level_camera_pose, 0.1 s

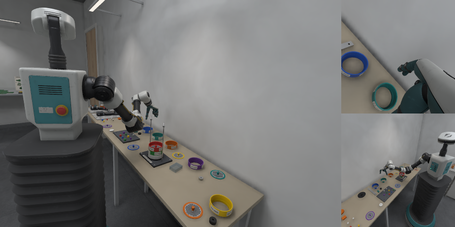R -139 411 1365, 0 100 0, 61 0 79, 96, tips 15 -12 123, 24 106 124, 6 106 125, -10 40 66, -21 39 59. Base. Camera 609, 2 26 97, 100 -7 0
R465603591500600500561500579096t500500500i500500500m500500500r500500500l500500500 B500500500

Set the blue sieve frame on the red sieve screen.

R465603592t500501500 B536492549
